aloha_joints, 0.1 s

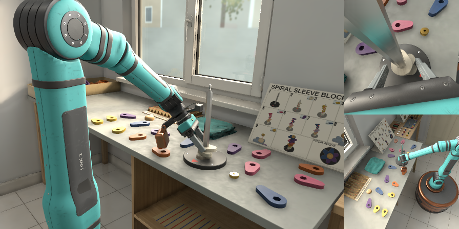R joints -18 -8 128 -47 59 -78, 576 22 62, 34 -55 -76, -85 -52 0, 73. Base. Camera -186 -596 467, 66 70 -28, 73 -68 3
[-0.320, -0.132, 2.239, -0.828, 1.031, -1.359, 0.66, 0.000, 0.000, 0.000]

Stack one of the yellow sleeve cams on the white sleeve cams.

[-0.410, -0.167, 2.224, -0.789, 1.080, -1.387, 0.66, 0.000, 0.000, 0.000]
